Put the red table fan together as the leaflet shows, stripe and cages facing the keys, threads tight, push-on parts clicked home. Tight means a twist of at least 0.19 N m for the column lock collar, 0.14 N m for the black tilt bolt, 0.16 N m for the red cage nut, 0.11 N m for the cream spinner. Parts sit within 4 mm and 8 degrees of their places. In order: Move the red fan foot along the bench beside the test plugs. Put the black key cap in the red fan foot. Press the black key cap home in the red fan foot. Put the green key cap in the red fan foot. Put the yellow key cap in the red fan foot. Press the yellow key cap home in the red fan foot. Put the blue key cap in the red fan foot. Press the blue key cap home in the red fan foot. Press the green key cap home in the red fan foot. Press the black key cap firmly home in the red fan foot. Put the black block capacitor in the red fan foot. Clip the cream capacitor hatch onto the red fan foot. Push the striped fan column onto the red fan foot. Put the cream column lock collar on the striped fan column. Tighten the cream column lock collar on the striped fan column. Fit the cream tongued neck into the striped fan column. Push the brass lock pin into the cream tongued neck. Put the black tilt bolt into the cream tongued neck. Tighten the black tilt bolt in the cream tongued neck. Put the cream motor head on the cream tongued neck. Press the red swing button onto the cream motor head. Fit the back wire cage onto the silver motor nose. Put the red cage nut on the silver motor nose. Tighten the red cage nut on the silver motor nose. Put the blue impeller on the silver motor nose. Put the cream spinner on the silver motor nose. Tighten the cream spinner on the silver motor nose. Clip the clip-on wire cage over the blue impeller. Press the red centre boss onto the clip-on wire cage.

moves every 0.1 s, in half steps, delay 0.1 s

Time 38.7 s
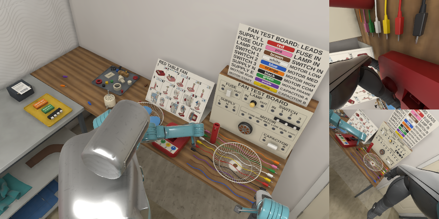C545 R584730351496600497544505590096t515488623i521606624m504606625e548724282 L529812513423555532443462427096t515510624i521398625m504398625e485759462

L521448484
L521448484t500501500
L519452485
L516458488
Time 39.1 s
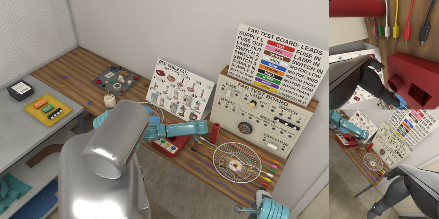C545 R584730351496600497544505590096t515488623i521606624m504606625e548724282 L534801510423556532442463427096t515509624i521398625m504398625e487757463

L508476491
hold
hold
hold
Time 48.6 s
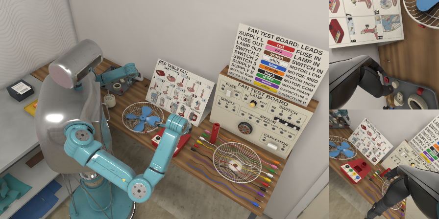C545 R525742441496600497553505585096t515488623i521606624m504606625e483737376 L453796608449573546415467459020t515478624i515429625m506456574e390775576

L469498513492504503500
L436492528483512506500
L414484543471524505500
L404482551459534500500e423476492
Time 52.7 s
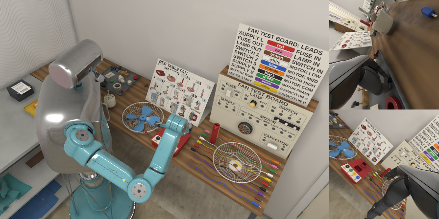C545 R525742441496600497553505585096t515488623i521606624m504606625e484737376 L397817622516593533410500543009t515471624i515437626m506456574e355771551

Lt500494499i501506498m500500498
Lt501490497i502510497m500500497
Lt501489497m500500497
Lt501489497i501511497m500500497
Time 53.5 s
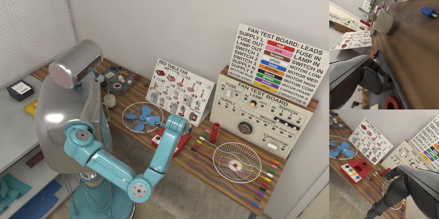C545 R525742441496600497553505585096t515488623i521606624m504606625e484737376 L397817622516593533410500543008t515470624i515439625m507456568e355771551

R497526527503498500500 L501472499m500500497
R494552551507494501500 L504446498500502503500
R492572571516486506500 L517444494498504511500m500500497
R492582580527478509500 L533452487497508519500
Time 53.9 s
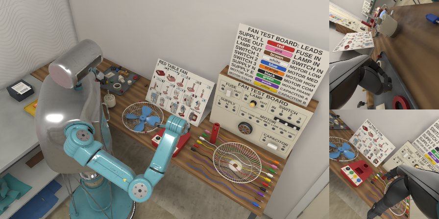C545 R524751451494600503549501587096t515488623i521606624m504606625e483744380 L399808621513594533410497544008t515470624i515439625m507456565e353769553

R491588584536472511500 L556460478495510523500
R492590582540470512500 L572464466495510523500m500499499
R494590584542468514500 L586468454495510523500e521498539
R494590584543468512500 L594470445494510521500
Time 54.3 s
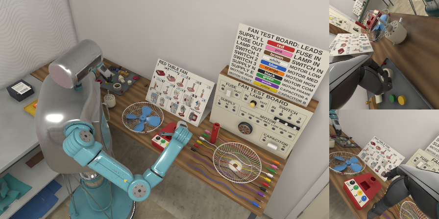C545 R522771470481594527529479593096t515488623i521606624m504606625e478759390 L413800614499595530416483551008t515470624i515439625m507455563e355766560

R492590585542470511500 L599474439494508519500
R492586582536474511500 L599476434495508517500
R493568567524482506500 L597478429496506516500
R495548547510492501500 L596480425495506514500
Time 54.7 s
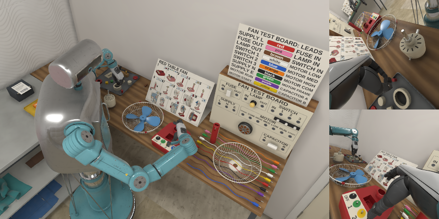C545 R519788488466583545514457589096t515488623i521606624m504606625e476766406 L433795600486595528422473556008t515470624i515439625m507455563e364766573

R498528526503498500500 L594482421495506512500
R499514513 L591484418496504507500e571474568
R500506506 L588486416496504504500
R500502503 L585490410496504504500
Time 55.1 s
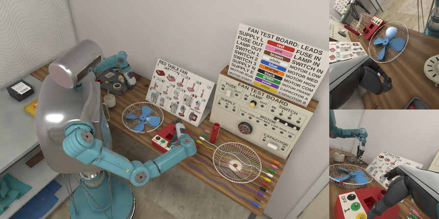C545 R519792492466582546513456589096t515488623i521606624m504606625e476767410 L453792582480594526426468559008t515470624i515439625m507455563e380762587

L584490409e600500524
L581492406e603516503
L577494402e605528483
L574496399497500494500e602524477
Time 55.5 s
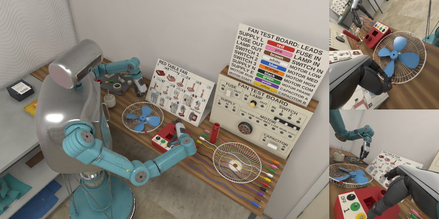C545 R519792492466582546513456589096t515488623i521606624m504606625e476767410 L470790562478594526427467560008t515470624i515439625m507455563e403764589

L571498397497500492500e595520470
L565500394498498490500
L560504390501498487500
L556506389501498484500
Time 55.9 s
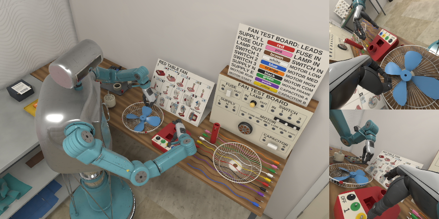C545 R519792492466582546513456589096t515488623i521606624m504606625e476767410 L484790540484595527425471559008t515470624i515439625m507455563e423769579

L549510388501496482500
L542514386502494480500
L536520387503492476500
L531526390504492472500
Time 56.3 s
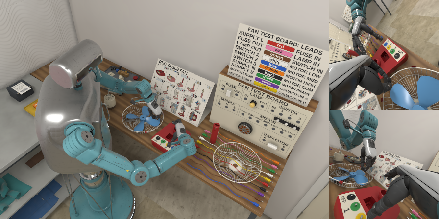C545 R519792492466582546513456589096t515488623i521606624m504606625e476767410 L494793516496596528418481555008t515470624i515439625m507455563e434775563

L521532403504492472500
L512536422503494473500e482532437
L505536447502494477500e468530457
L500534470503496481500
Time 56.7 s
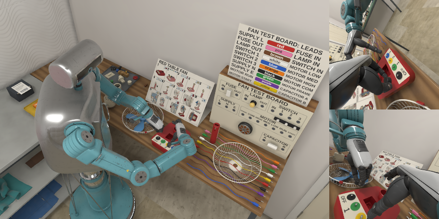C545 R519792492466582546513456589096t515488623i521606624m504606625e476767410 L498800499513594532413495549008t515470624i515439625m507455563e433781550

L499524486501498487500
L500514494500498494500
L499506499500500497500
L500502500
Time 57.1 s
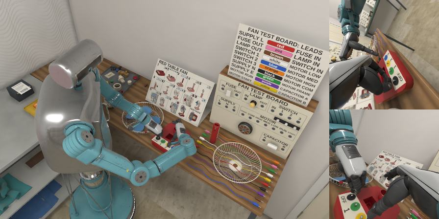C545 R519792492466582546513456589096t515488623i521606624m504606625e476767410 L498804497518593533412500548008t515470624i515439625m507455563e430783549

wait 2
L500500500
hold
L500502500
L500514497500498497500
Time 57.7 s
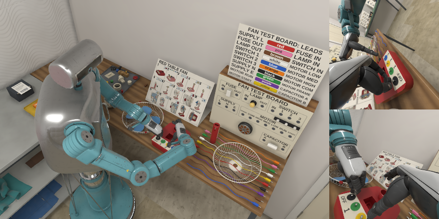C545 R519792492466582546513456589096t515488623i521606624m504606625e476767410 L498804497518593533413500548008t515470624i515439625m507455563e430783549

L500528497501498496500
L499530499501500496500
L500522500
L500512500
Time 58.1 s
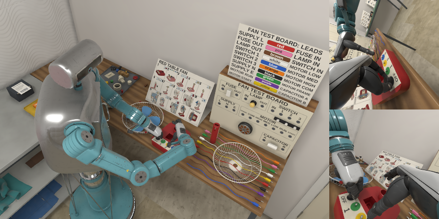C545 R519792492466582546513456589096t515488623i521606624m504606625e476767410 L498809497520592533412502548008t515470624i515439625m507455563e427784550

L500504500
hold
hold
Lt501494499i501505499
Lt501500500i500501500
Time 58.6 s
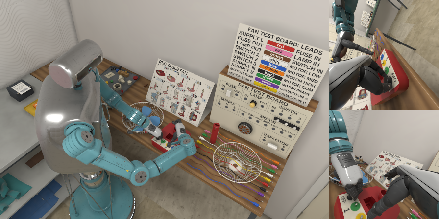C545 R519792492466582546513456589096t515488623i521606624m504606625e476767410 L498809497520592533412502548008t515470624i515439625m507455563e427784550

Lt500501500i500499500
Lt500502500i500499500
Lt500502500i500498500
Lt500503500i500497500
Lt501507500i500493500m500502503
Lt501508501m500502505
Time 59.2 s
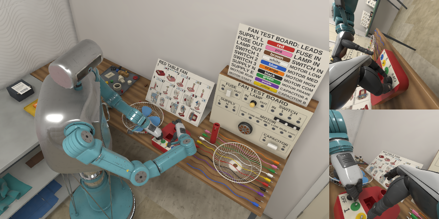C545 R519792492466582546513456589096t515488623i521606624m504606625e476767410 L498809496520592533412502548012t514472624i515435626m507455563e427784550

Lt501508501m500500506
Lt502507501m500500506
Lm500500506
Lt502506500m500501503
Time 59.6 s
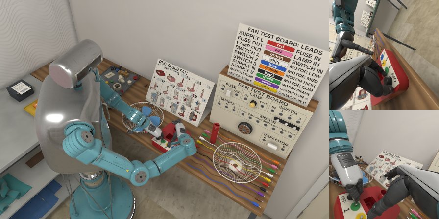C545 R519792492466582546513456589096t515488623i521606624m504606625e476767410 L498809496520592533412502548019t514478624i515430626m507457571e427784550

Lm499500502
hold
Lm500499501
L501492501
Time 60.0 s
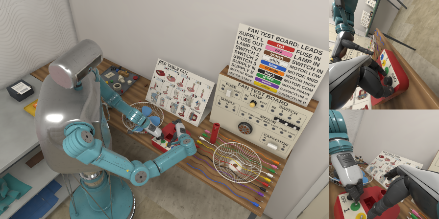C545 R519792492466582546513456589096t515488623i521606624m504606625e476767410 L498809496520592533412502548022t515480624i515429626m506457573e427784550

L504474498498500496500t502502501
L514466494494500489500t501498501
L522476488491500483500t499495500
L522494491491500483500
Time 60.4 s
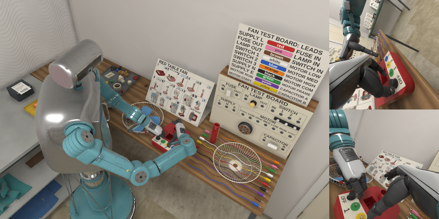C545 R519792492466582546513456589096t515488623i521606624m504606625e476767410 L501804495527592530413510548022t516480625i515429626m506456574e427784549

L514506494494500489500
L507512498
L503520497t501498500
L501524501
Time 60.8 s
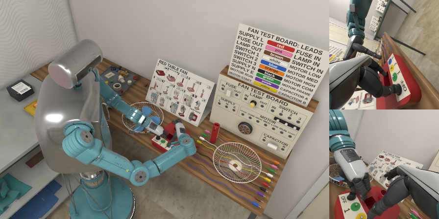C545 R519792492466582546513456589096t515488623i521606624m504606625e476767410 L503805494531591527413516547022t512480624i515429626m506456574e427784549

L502522504500500500500t504496500
Lt506496501
Lt507496501
Lt508496501
Lt509495500
L503520503t510495500
Lt511495500
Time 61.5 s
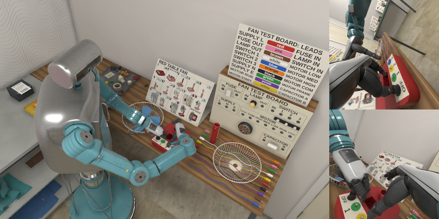C545 R519792492466582546513456589096t515488623i521606624m504606625e476767410 L502805494531591528413515547021t511479624i515429626m506456574e427784549

hold
L501520501t512494500
Lt513494500
Lt514494500
Lt515493500
L503520500t515493499
Lt515493499
Lt516492499
L501504499t516492499
L501476499499500499500
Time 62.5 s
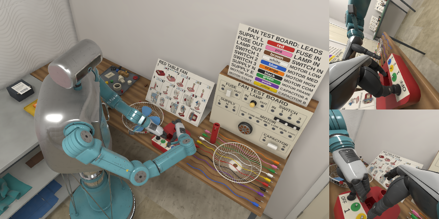C545 R519792492466582546513456589096t515488623i521606624m504606625e476767410 L502804494531591529413514547018t516476624i515429626m506456574e427784549

L502448504t513496499i500499500
L502430518t497503500
L503438532500498500500t490506501
L505454545500496503500t489506501
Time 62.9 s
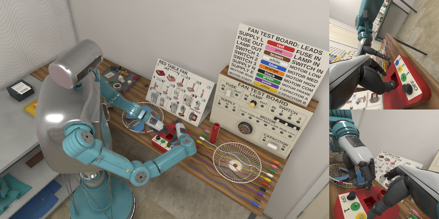C545 R519792492466582546513456589096t515488623i521606624m504606625e476767410 L503792497531591528413515547017t522475624i515428626m506456574e431782550

L504466552497494506500e511484532
L501472552495488509500t497502500
L499478554492482512500
L498484555491480513500t499500500
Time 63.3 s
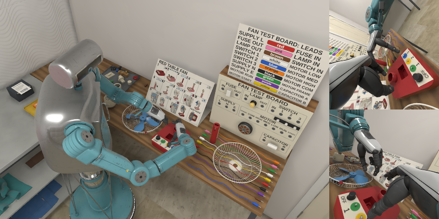C545 R519792492466582546513456589096t515488623i521606624m504606625e476767410 L503786509523593527409511539021t516478624i515428626m506456574e432780555

L495486555491480513500
L492488556493478513500
L490490561495474514500
L487492570494470516500
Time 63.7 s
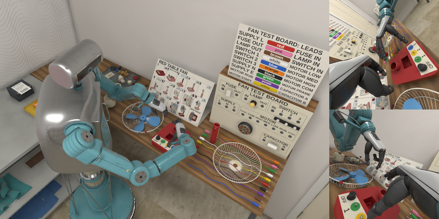C545 R519792492466582546513456589096t515488623i521606624m504606625e476767410 L501783521510597524403504523021t515478625i515428626m506456574e432778558

L480494584491466519500
L472496602491460522500
L462498612494454521500e483486542
L455502614497454521500e475458586
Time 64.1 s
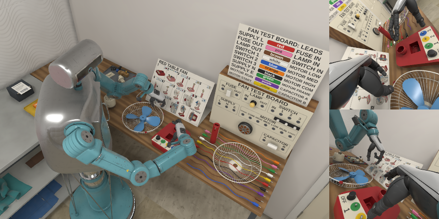C545 R519792492466582546513456589096t515488623i521606624m504606625e476767410 L494782542489598517401490494021t515478625i515428626m506456574e429777565

L450504611499454518500e464436613
L442508610501454517500e449434603
L438512606502456515500e436436588
L435514603505456513500e427420585
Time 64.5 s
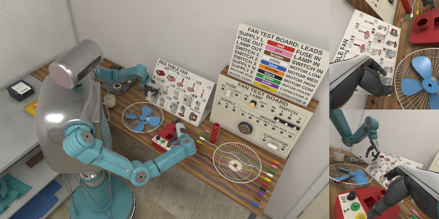C545 R519792492466582546513456589096t515488623i521606624m504606625e476767410 L481784565472595510410478462021t515478625i515428626m506456574e418763587

L432514601506458508500e420398584
L428516599507458507500e415390572
L430518588506462505500e421412544
L441516570506468503500e436432525
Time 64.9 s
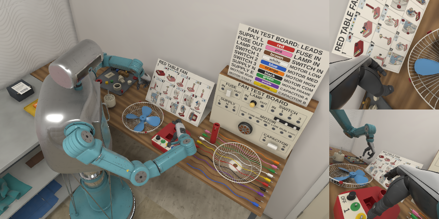C545 R519792492466582546513456589096t515488623i521606624m504606625e476767410 L466787586464593505428476435021t515478625i515428626m506456574e400742601

L449514559506474500500e448436518
L451512556507476498500e446468505
L446516559507476498500e436526482
L436520564507472498500e425554466
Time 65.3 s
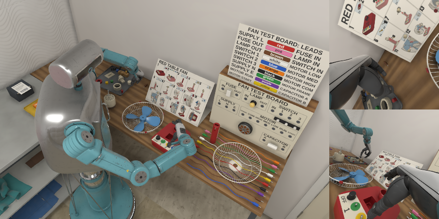C545 R519792492466582546513456589096t515488623i521606624m504606625e476767410 L455790598465594502441479422021t515478625i515428626m506456574e388737602

L425522570510468495500
L417524576510464493500
L409528579509462490500
L406532579511460488500
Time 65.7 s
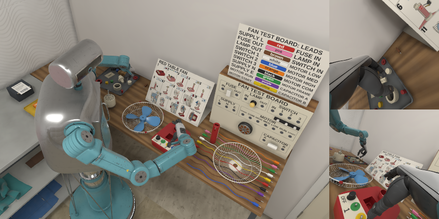C545 R519792492466582546513456589096t515488623i521606624m504606625e476767410 L438795614471596498462487408021t515478625i515428626m506456574e369748591

L407532572511462485500
L411532565511464483500
L416534556509464478500
L424536550508464477500
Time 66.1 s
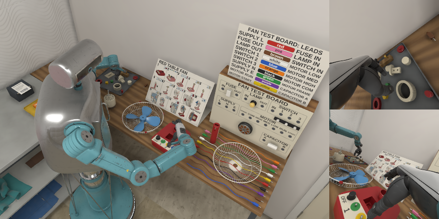C545 R519792492466582546513456589096t515488623i521606624m504606625e476767410 L420802628485599498488496401021t515478625i515428626m506456574e356754577

L441532538506470479500
L464524521503478481500
L482514508504486487500
L492508503501492493500
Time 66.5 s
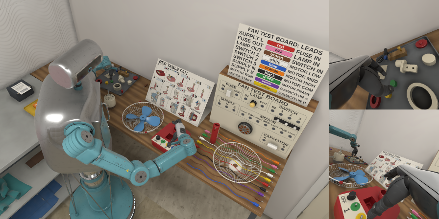C545 R519792492466582546513456589096t515488623i521606624m504606625e476767410 L411807634499600500506500400021t515478625i515428626m506456574e352759568

L496504502500496497500
hold
hold
hold
L501522501
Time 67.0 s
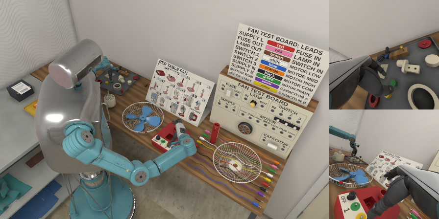C545 R519792492466582546513456589096t515488623i521606624m504606625e476767410 L411808634500600500508500400021t515478625i515428626m506456574e352759567

L501542501
L501546501
L501536499501500499500
L500520500
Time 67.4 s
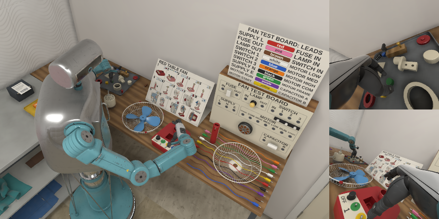C545 R519792492466582546513456589096t515488623i521606624m504606625e476767410 L411815634500600500508500400021t515478625i515428626m506456574e354762565

L500508500
hold
hold
Lt500497500i500503500
Lt500494500i500505500
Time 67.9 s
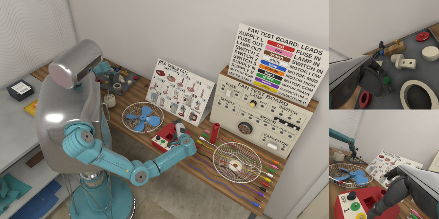C545 R519792492466582546513456589096t515488623i521606624m504606625e476767410 L411817634500600500508500400020t515478625i516429626m506456574e354763565

Li500506500
Lt500495500i500506500
Lt500495500i500506500
Lt500495500i500506500
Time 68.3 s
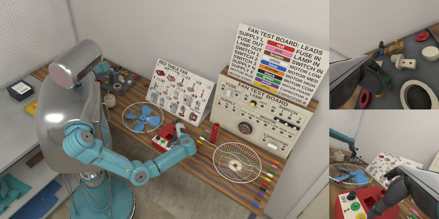C545 R519792492466582546513456589096t515488623i521606624m504606625e476767410 L411817634500600500508500400010t515471625i516436626m506456574e354763565

Lt500500499i500502500
Lt500496498i501506498
Lt500491497i501510496m500500497
Lt501488497i502512496
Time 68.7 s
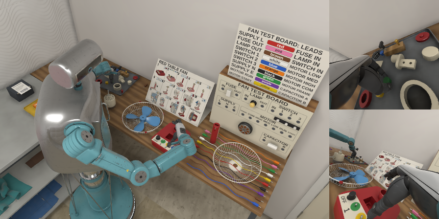C545 R519792492466582546513456589096t515488623i521606624m504606625e476767410 L411817634500600500508500400008t515471624i516439625m507456573e354763565

Lt501488497m500500497
Li501510497m500500497
Li501510497m500500497
Lm500500497
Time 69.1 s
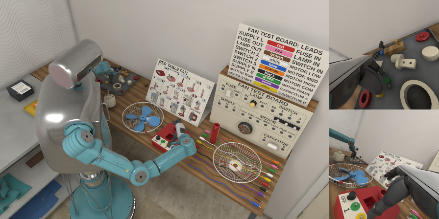C545 R519792492466582546513456589096t515488623i521606624m504606625e476767410 L411817634500600500508500400007t515470624i515439625m507456569e354763565

hold
R503502497501500499500 L500494500m500500497
R519506485504502490500 L500470500
R536512470508504480500 L504446498m500500497
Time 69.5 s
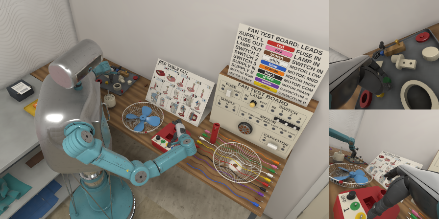C545 R521792491469582547512454588096t515488623i521606624m504606625e476767410 L411814634500600500508500400007t515470624i515439625m507456566e354762565

R541514464510508468500 L521442489499508504500e497478524
R537514466514512458500 L540452480496516507500m500499498e506478535
R533514467515512454500 L559464468493524510500e519482542
R531514469515512454500 L575474457493530513500e530486547
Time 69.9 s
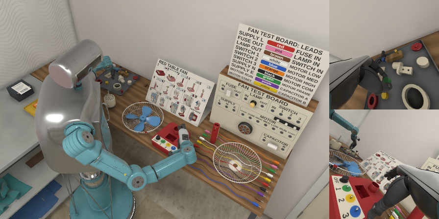C545 R530795483496582556504444583096t515488623i521606624m504606625e471771405 L419804630496600498497498400008t515470624i515439625m507455563e355758572

R533514470515514454500 L583480448492532512500e538488551
R533516470514512456500 L582484443491532510500e543488551
R530514473510508466500 L586486435492532509500e550490549
R527512479506506479500 L588488428490534507500e559488548
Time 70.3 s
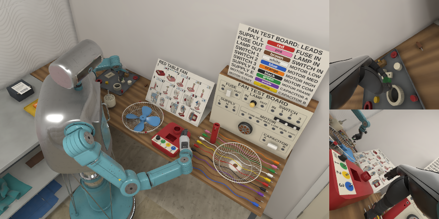C545 R538798477525573563491437577096t515488623i521606624m504606625e466775402 L436800618486599495474492404008t515470624i515439625m507455563e364755583

R518508487504504490500 L589490421489534506500
R510504493503502494500 L587492417490534505500
L583492416490534502500
R501500499 L576494418492532500500
